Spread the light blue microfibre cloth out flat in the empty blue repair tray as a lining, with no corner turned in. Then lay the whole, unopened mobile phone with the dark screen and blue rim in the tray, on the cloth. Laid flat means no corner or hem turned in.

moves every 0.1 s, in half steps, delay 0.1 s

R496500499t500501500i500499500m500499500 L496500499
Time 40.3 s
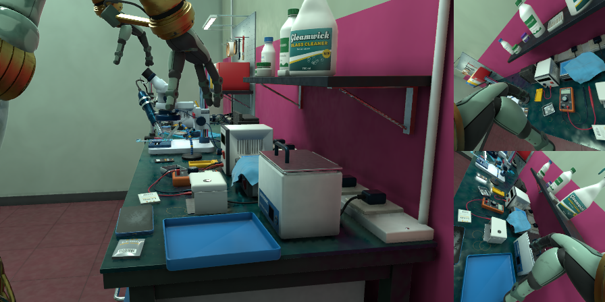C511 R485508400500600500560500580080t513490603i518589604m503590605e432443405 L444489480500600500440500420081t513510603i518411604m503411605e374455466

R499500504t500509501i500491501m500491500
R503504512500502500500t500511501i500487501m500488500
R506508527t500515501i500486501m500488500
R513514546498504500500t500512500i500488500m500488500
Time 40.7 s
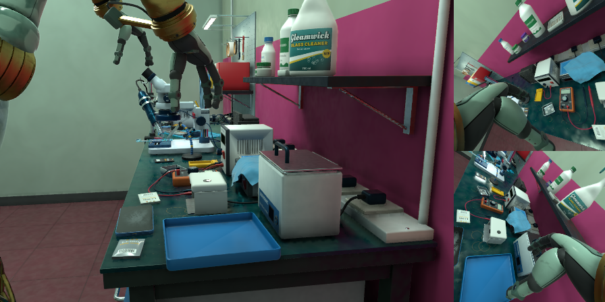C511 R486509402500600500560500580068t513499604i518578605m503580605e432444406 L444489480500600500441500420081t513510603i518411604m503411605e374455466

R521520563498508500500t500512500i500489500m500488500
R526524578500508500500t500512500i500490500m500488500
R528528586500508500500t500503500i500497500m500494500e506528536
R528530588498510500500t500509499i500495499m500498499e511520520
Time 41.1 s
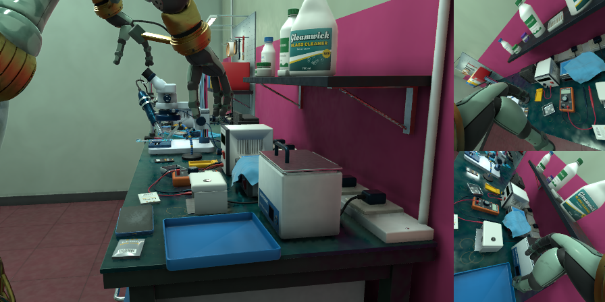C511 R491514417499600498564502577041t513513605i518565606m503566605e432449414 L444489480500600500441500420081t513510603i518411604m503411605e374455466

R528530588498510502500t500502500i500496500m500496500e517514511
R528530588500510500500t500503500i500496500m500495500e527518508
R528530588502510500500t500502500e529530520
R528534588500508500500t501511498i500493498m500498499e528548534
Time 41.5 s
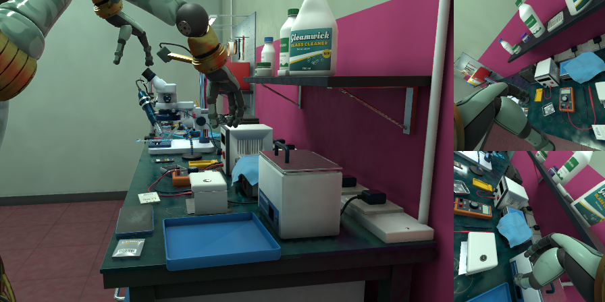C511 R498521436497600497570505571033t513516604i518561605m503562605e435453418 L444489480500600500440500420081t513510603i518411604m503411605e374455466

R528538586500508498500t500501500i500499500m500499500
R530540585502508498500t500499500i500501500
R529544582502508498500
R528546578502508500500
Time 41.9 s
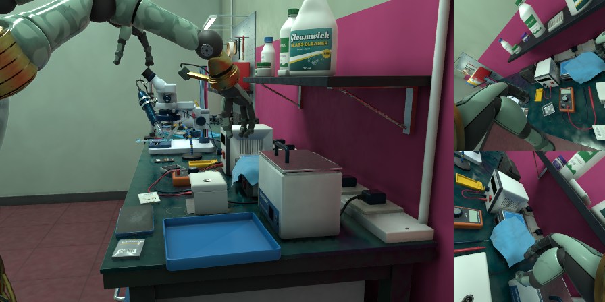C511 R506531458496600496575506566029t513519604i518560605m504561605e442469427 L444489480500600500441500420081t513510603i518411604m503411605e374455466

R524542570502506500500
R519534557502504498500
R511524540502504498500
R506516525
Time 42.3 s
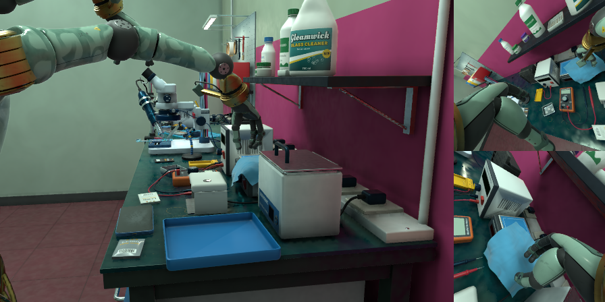C511 R511539471496600496577506564030t513518604i518561605m504560605e448481429 L444489480500600500440500420081t513510603i518411604m503411605e374454466

R500508510502502498500
R496502499
hold
hold
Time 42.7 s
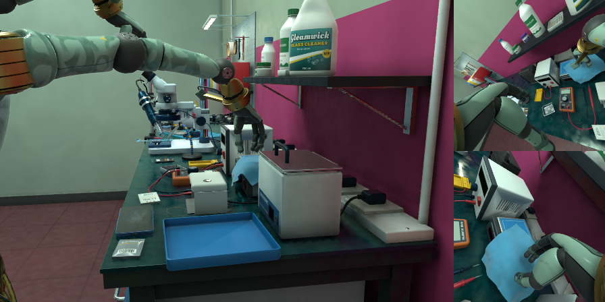C511 R512540474496600497578505563030t513518604i518561605m504560605e451487428 L444489480500600500441500420081t513510603i518411604m503411605e374454466

hold
hold
R493506495
R492516494
R492524492
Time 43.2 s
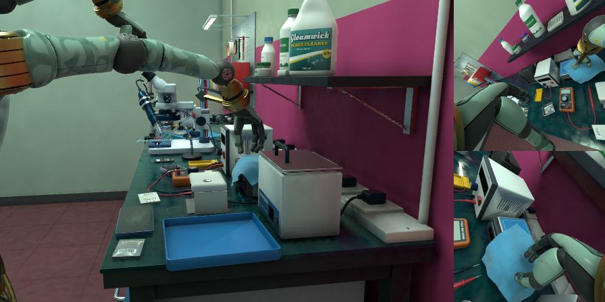C511 R512542474496600497578505563030t513518604i518561605m504560605e451487428 L444489480500600500440500420081t513510603i518411604m503411605e374454466

R492526492
R492524494
R493522495
R493520495
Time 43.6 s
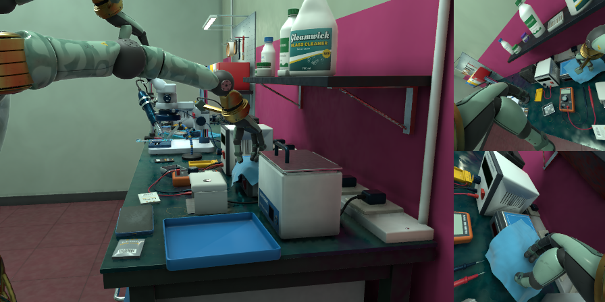C511 R511548473496600497578505563030t513518604i518561605m504560605e451491428 L444489480500600500440500420081t513510603i518411604m503411605e374454466

R495514495
hold
hold
Rm500501500
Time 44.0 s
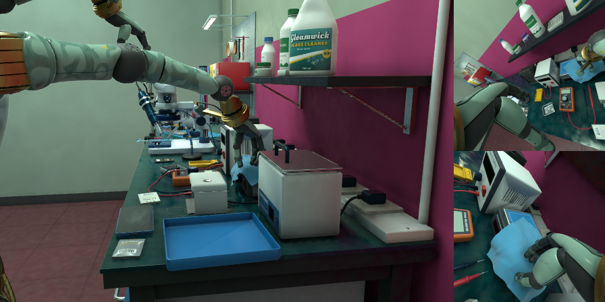C511 R511549473497600497578504563030t513518604i518560605m504560605e451492428 L444489479500600500440500420081t513510603i518411604m503411605e374454466

hold
Rm500501501
Ri500501501
R495504495m500501501
R503506493m500502501
R512506489
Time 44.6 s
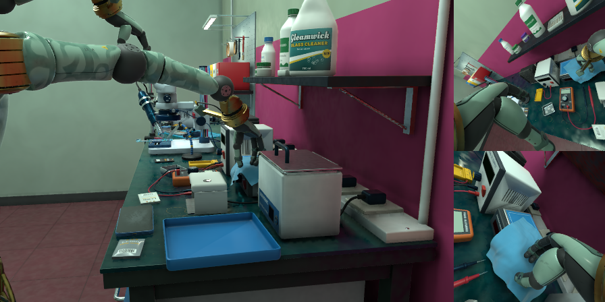C511 R512549473497600498578504563029t513518604i518559605m504560605e453493427 L444489480500600500440500420081t513510603i518411604m503411605e374455466

R519506485500500498500
R523508482502500498500
R521508483503500495500
R515508484503500495500i500503500
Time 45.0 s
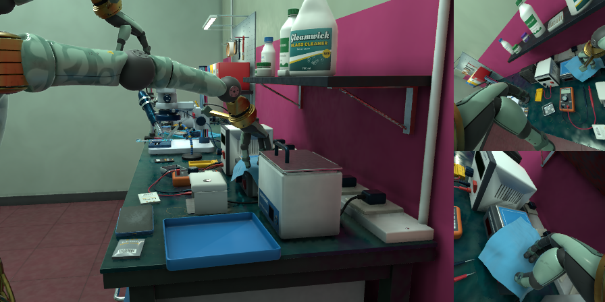C511 R517550471500600499577501563029t513518604i518559605m504560605e457495424 L444489480500600500440500420081t513510603i518411604m503411605e374455466

hold
R498506492500500500500
Rm499502500
hold
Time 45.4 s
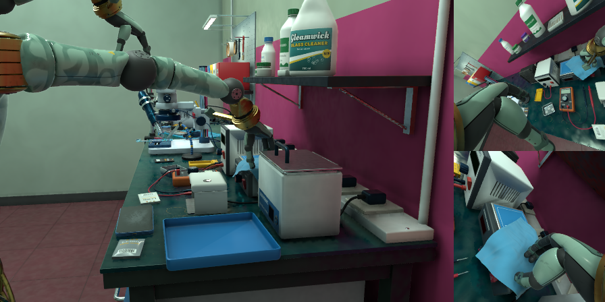C511 R518550471501600501577499563030t513518604i518561605m504560605e457495423 L444489480500600500440500420081t513510603i518411604m503411605e374455466

Rt499500501
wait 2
Rm501500500
Rt499505500i500495500m501495500
hold
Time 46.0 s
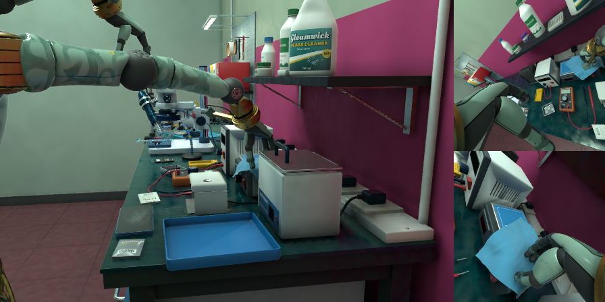C511 R518550471501600500578499563030t513519605i518562605m503562605e457495423 L444489480500600500440500420081t513510603i518411604m503411605e374455466

Rt499506500i500495500m500495500
Rt500505500i500495500m500495500
Rt500505500i500495500m500495500
Rt500505500i500495500m500495500
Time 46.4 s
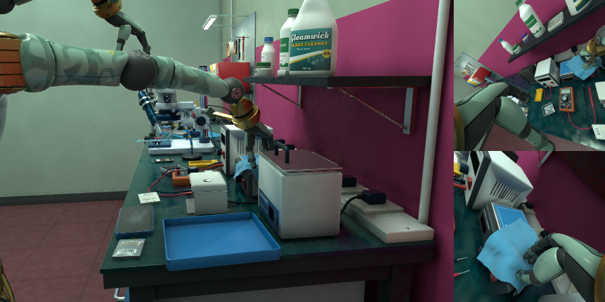C511 R518550471501600500578499563019t513524605i518555605m504555605e457495423 L444489480500600500440500420081t513510603i518411604m503411605e374455466

R497508497t500506500i500494500m500495500
Rt500506500i500494500m500495500
Ri500494500m500495500
Rt500501500i500494500m500495500
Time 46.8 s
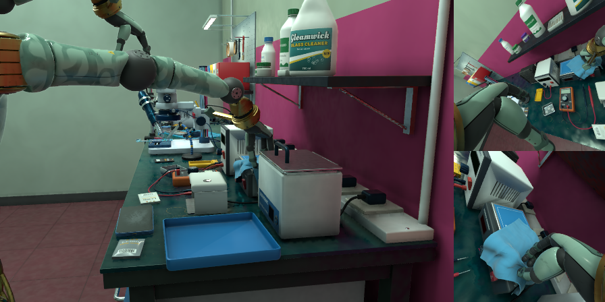C511 R518549470501600500577499563009t512528605i518549606m504549605e457495423 L444489480500600500440500420081t513510603i518411604m503411605e374455466

Ri500494500m500495500
Rt501500499i500494499m500495500
Ri500493498m500494500
Rm500494499
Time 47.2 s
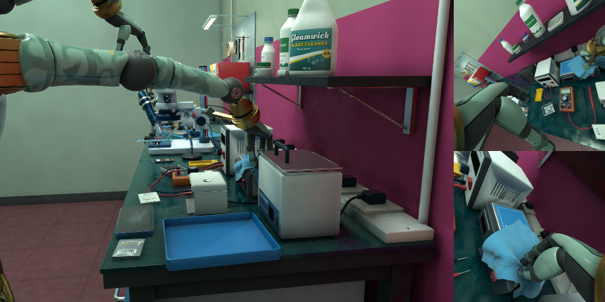C511 R518549471501600500577499563003t512527605i518542605m504543605e458496423 L444489480500600500441500420081t513510603i518411604m503411605e374455466

Rt501503500i500499500m500499500
Rt501507498i500499499m500500499
Rt501512497i499496499m500499499
Rt501512497i499495498
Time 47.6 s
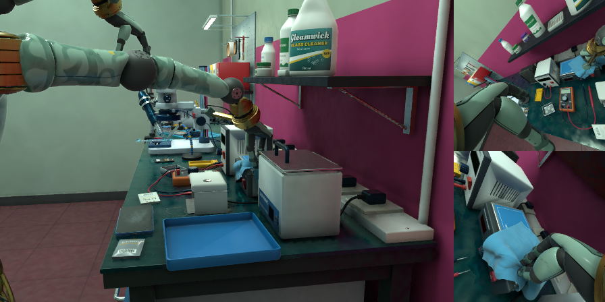C511 R518550471501600500577499563000t513529604i518540605m504540605e457496423 L444489480500600500440500420081t513510603i518411604m503411605e374455466

Rm500498499
hold
R497504495t501510497
R495498495m500497499
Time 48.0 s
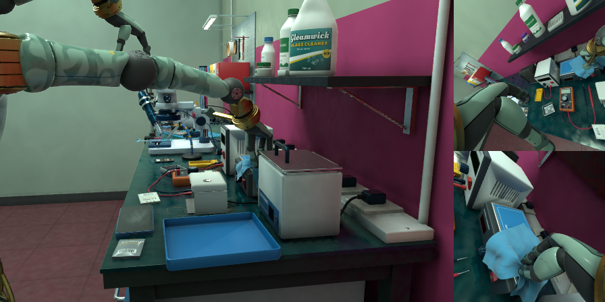C511 R518550471501600500577499563000t512530604i518541605m503540605e457495423 L444489480500600500441500420081t513510603i518411604m503411605e374455466

R493490495t501510497i499493497
R489474496
R484462493
R476458493
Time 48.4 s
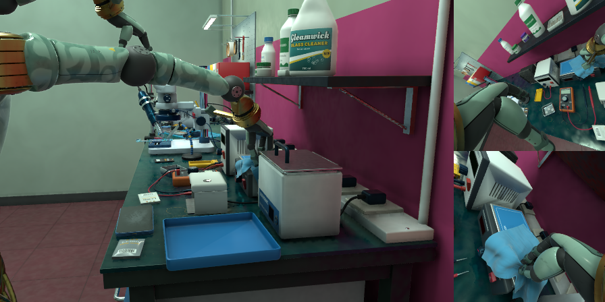C511 R518546471500600500577500563000t512531604i517541605m503540605e454490426 L445489480500600500440500420081t513510603i518411604m503411605e374454466

R472462492
R475474491
R482486494
hold
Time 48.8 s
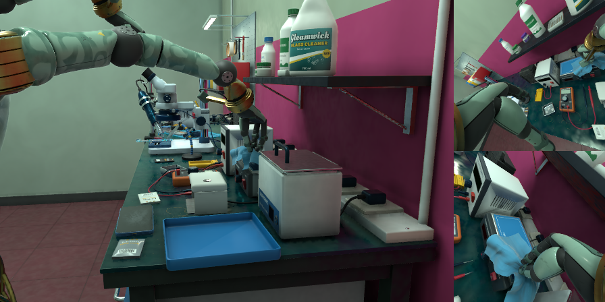C511 R514540470501600500577499563000t512531604i517541605m503540605e449483428 L444489480500600500440500420081t513510603i518411604m503411605e374454466

hold
hold
hold
hold
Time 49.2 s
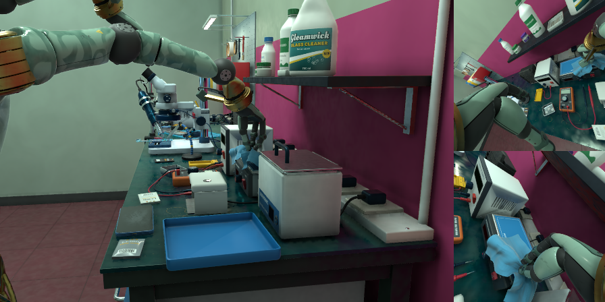C511 R514540470501600500577499563000t512531604i517541605m503540605e449483428 L444489480500600500440500420081t513510603i518411604m503411605e374454466

hold
R493498495
R490498494
R490498494
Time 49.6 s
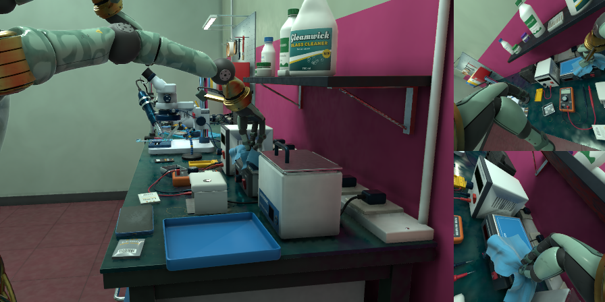C511 R513539470501600500577499563000t512531604i517541605m503540605e449483429 L444489480500600500441500420081t513510603i518411604m503411605e374454466

hold
hold
hold
hold
R495492497 L496494499
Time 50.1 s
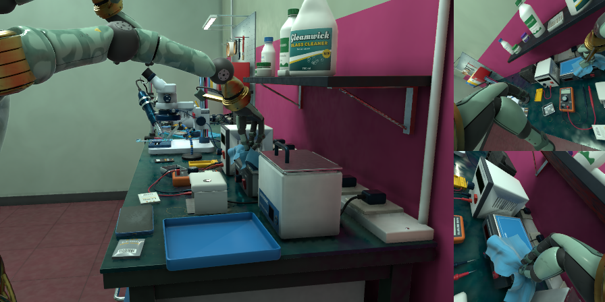C511 R513539469501600500577499563000t512531604i517541605m503540605e448482429 L444489480500600500440500420081t513510603i518411604m503411605e374454466

R495480497e508490498 L496482499e506488501
R495466495e508474498 L496468499e505470503
R495456495e506466499 L496458499e507462503
R493448495e506462499 L496448499e508462498
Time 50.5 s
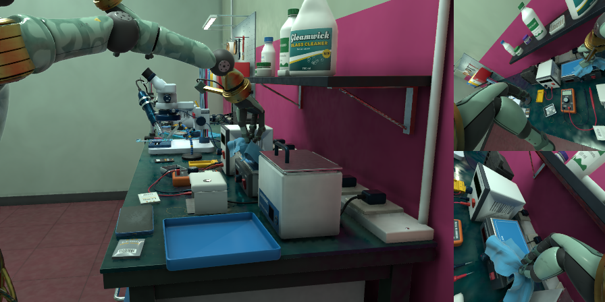C511 R513532469501600500578499563000t512531604i517541605m503540605e448475429 L444482480500600500440500420081t513510603i518411604m503411605e374448466

R493448497e506464499 L496450499e508462498
R495454497e506466499 L496456499e506464501
R495456497e508468498 L496458499e506464501
R495456497e508468498 L496458499e506464501
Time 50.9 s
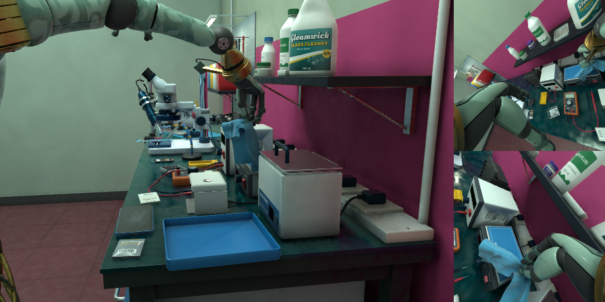C511 R513521470501600500578499563000t512531604i517541605m503540605e448465429 L444471480500600500440500420081t513510603i518411604m503411605e374438465

R493460495e506468499 L494460499e504464501
R493460495e506470499 L494462499e504466501
R495460497e508472498 L496462499e507468503
R495468497e510474498 L496468499e507466505
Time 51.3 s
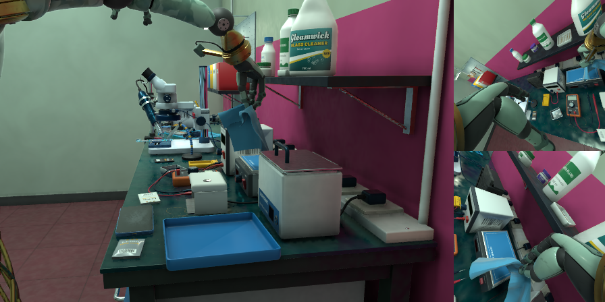C511 R513512470501600500577499563000t512531604i517541605m503540605e448456429 L444462480500600500440500420081t513510603i518411604m503411605e374429465

R495480495e508482498 L496480499e505474505
hold
hold
R493498497
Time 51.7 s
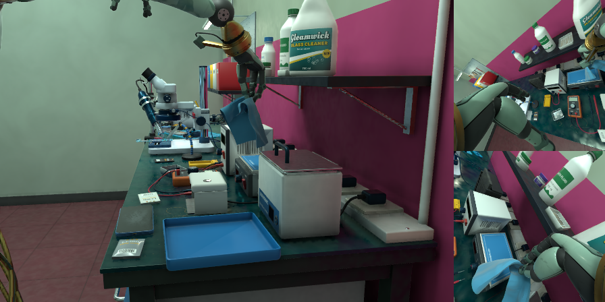C511 R513510469501600500577499563000t512531604i517541605m503540605e448453429 L444460480500600500441500420081t513510603i518411604m503411605e374425466

hold
hold
hold
hold
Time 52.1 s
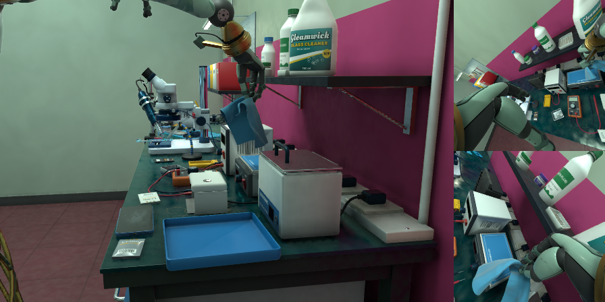C511 R513510469501600500578499563000t512531604i517541605m503540605e448453429 L444460480500600500440500420081t513510603i518411604m503411605e374425466

hold
hold
hold
hold
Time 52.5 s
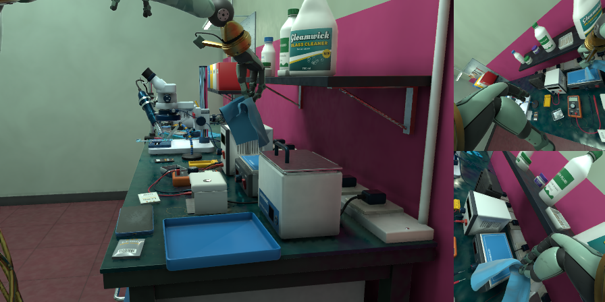C511 R513510470501600500577499563000t512531604i517541605m503540605e448453429 L444460480500600500440500420081t513510603i518411604m503411605e374425466

hold
hold
hold
hold
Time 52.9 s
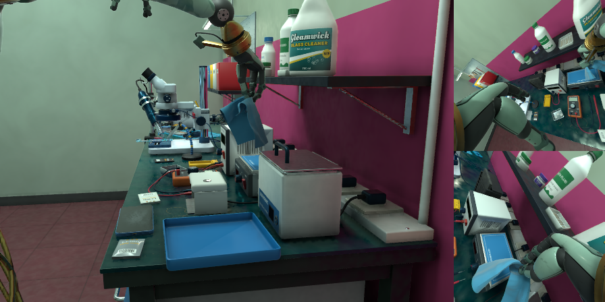C511 R513510469501600500578499563000t512531604i517541605m503540605e448453429 L444460480500600500440500420081t513510603i518411604m503411605e374425466

hold
hold
hold
hold
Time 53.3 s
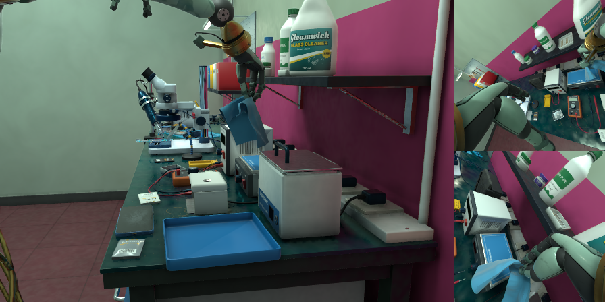C511 R513510469501600500577499563000t512531604i517541605m503540605e448453429 L444460480500600500440500420081t513510603i518411604m503411605e374425466

hold
hold
hold
hold
R491500488500502500500
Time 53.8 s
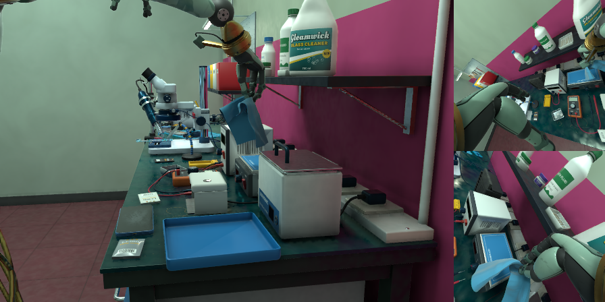C511 R513510469501600500577499563000t512531604i517541605m503540605e448453429 L444459480500600500440500420081t513510603i518411604m503411605e374425466

R486502475500506500500
R476506456500512500500
R467508438500516500500
R463512420500520500500e485448487
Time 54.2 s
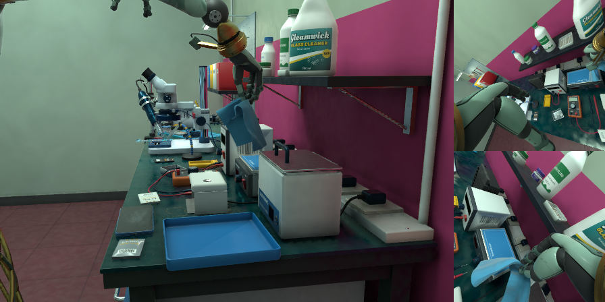C511 R509511461501600500582499557000t512531604i517541605m503540605e442446430 L444460480500600500441500420081t513510603i518411604m503411605e374425466

R464516406500524500500e505434466
R469522400500524500500e508454472
R476526397500524498500e492496502
R488528394501522494500e492522518
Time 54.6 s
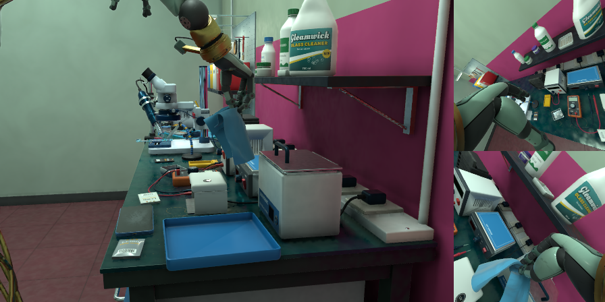C511 R504516440502600501591498540000t512531604i517541605m503539605e441437426 L444459479500600500440500420081t513510603i518411604m503411605e374425466

R499528398502522489500e511530512
R507528398503522487500e524538507
R514528398503522487500e532548505
R515536412502518489500e539560501
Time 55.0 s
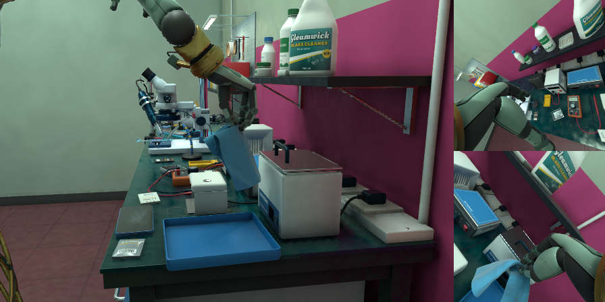C511 R506522418511599503596489525000t512531604i517541605m503539605e445445428 L444460480500600500441500420081t513510603i518411604m503411605e374425466

R513546431502512491500
R510558455501506494500
R506566474499502494500
R502566489
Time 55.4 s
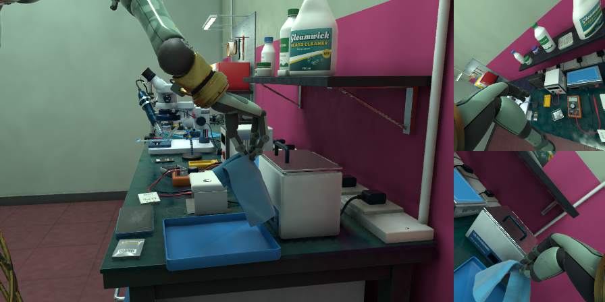C511 R509533407515599503597484519000t512531604i517541605m503539605e451456427 L444459480500600500440500420081t513510603i518411604m503411605e374425466

R497562497500500500500
R485552495499500504500
R470544493498500511500
R459532491497500515500e498514500
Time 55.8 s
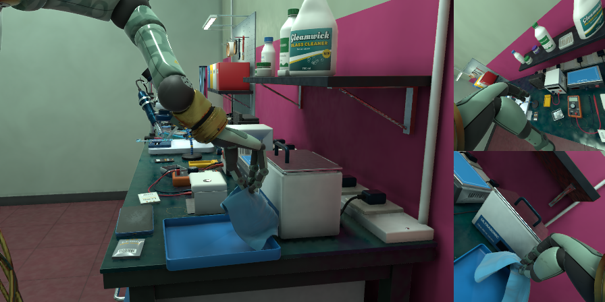C511 R506547405512599502597487519000t512531604i517541605m503539605e454469426 L444459480500600500441500420081t513510603i518411604m503411605e374425466

R451520491496500519500e495504503
R444510490496500519500e493494506
R440504489497500515500e493490506
R440500489499500513500e490490509
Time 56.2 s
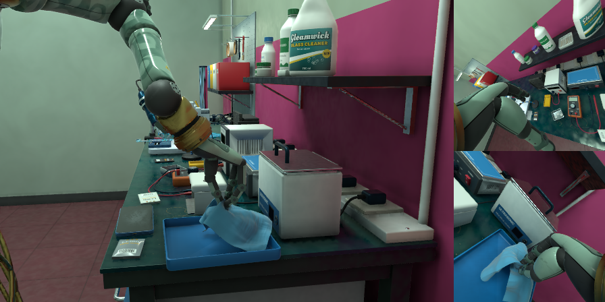C511 R496550403501600500598499519000t512531604i517541605m503539605e452469427 L444460480500600500441500420081t513510603i518411604m503411605e374425466

R440496489499500513500
R438494488498500511500
R438496488496500511500
R442500489496500517500
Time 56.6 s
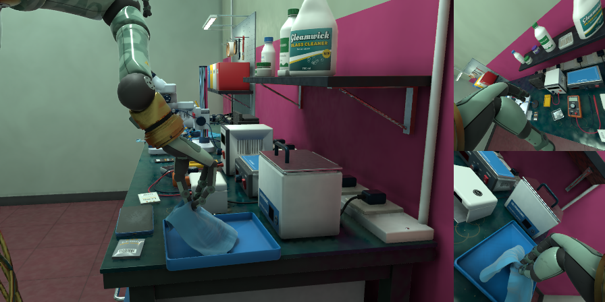C511 R481549400491600498598509519000t512531604i517541605m503539605e448467430 L444459480500600500440500420081t513510603i518411604m503411605e374425466

R448504489495500524500
R457510489495500524500
R465520492497500521500
R472532494497500515500
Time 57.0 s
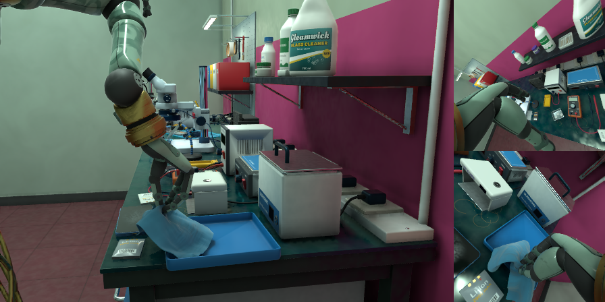C511 R471552398474597495595526519000t512531604i517541605m503539605e450466429 L444460480500600500440500420081t513510603i518411604m503411605e374426466

R478538495498500511500
R483534498500500508500
R487524499499500506500
R491512498498500502500
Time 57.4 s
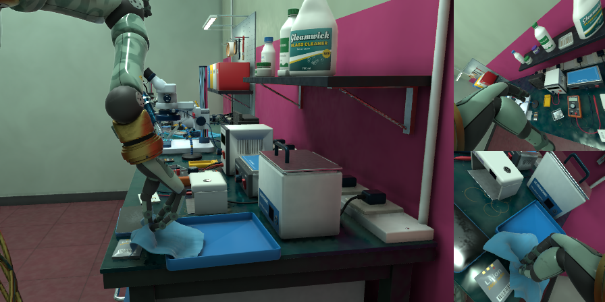C511 R468559398468594494593533519000t512531604i517541605m503539605e451471428 L444460480500600500440500420081t513510603i518411604m503411605e374425466

R496504499
hold
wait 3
R498500500
R500500502
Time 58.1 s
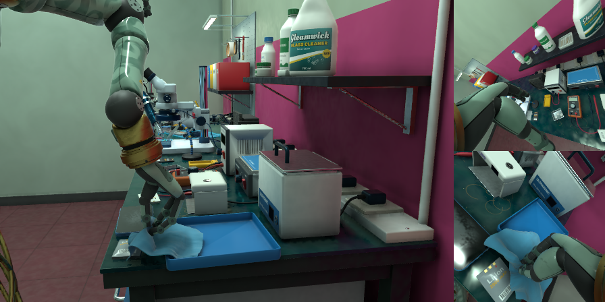C511 R468560398468594493593533518000t512531604i517541605m503539605e451471428 L444459480500600500441500420081t513510603i518411604m503411605e374426466

hold
hold
R498494498500504498500
R499486496501508496500e495490505
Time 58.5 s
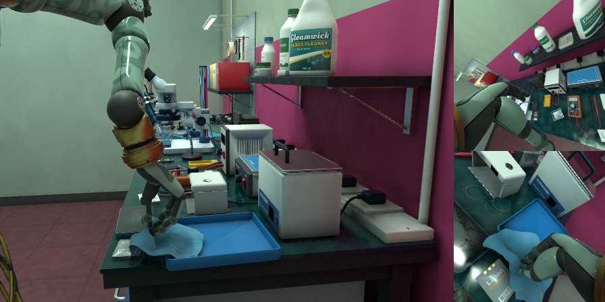C511 R468560398468595494593533518000t512531604i517541605m503539605e451471428 L444460480500600500440500420081t513510603i518411604m503411605e374425466

R501476496501512494500e493484506
R501464496500518490500e490472509
R503454493501526485500e486464511
R506448492501530485500e487456507
